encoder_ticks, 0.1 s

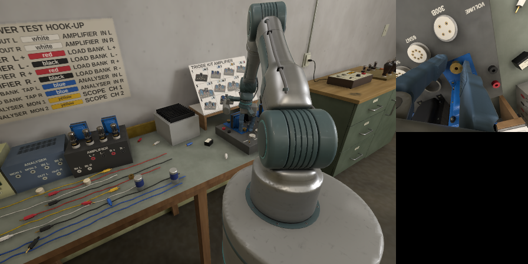R joints 52 53 89 7 37 -3, 420 -478 54, 6 3 -100, 81 58 7, 32. Torso joints 253. Base. Camera -69 385 589, 61 -63 -49, -74 -67 -7
2645,2650,3062,2123,2471,2009,32,253,0,0,2048

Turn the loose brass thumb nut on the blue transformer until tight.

2646,2650,3061,2122,2475,2001,12,253,0,0,2048
